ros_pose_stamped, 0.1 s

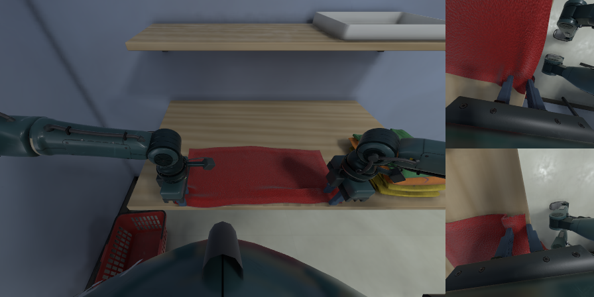R 371 -318 798, 3 0 -100, -100 0 -3, 28. L 368 114 799, 3 -1 -100, -100 2 -3, 28. Base. Head 0 45. Camera 110 0 1255, 71 0 -71, 0 -100 0
right_pose: {position: {x: 0.3712, y: -0.3184, z: 0.7984}, orientation: {x: -0.708, y: 0.706, z: -0.013, w: 0.011}}
right_gripper: {position: 0.0275}
left_pose: {position: {x: 0.3675, y: 0.1141, z: 0.7990}, orientation: {x: -0.700, y: 0.714, z: -0.016, w: 0.006}}
left_gripper: {position: 0.0277}
base: {forward: 0.0000, left: 0.0000, turn_left: 0.000}
head: {pan: 0.000, tilt: 0.786}

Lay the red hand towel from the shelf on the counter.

right_pose: {position: {x: 0.3657, y: -0.3184, z: 0.7973}, orientation: {x: -0.708, y: 0.706, z: -0.013, w: 0.010}}
right_gripper: {position: 0.0352}
left_pose: {position: {x: 0.3625, y: 0.1141, z: 0.7989}, orientation: {x: -0.700, y: 0.714, z: -0.016, w: 0.006}}
left_gripper: {position: 0.0356}
base: {forward: 0.0001, left: 0.0000, turn_left: 0.000}
